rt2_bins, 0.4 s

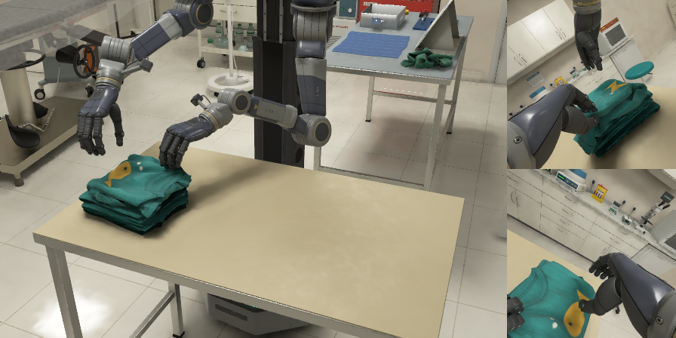R 689 -26 176, 11 21 -97, 98 13 14, 59, tips 15 10 124, 21 84 125, 4 84 125, -13 85 122, -28 87 109. L 582 56 102, 50 -20 -85, -83 19 -53, 2, tips 15 -39 124, 21 -57 126, 4 -57 125, -12 -54 121, -28 -55 109. Base. Camera 1521 869 729, -76 -45 -47, -51 86 -1

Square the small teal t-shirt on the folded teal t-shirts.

0 128 128 128 128 128 128 98 128 128 128 128 128 128 128 128 128 128 128 128 128 128 128 127 127 129 131 129 129 211 128 134 128 128 123 128 128 124 128 128 123 128 128 123 128 128 128 128
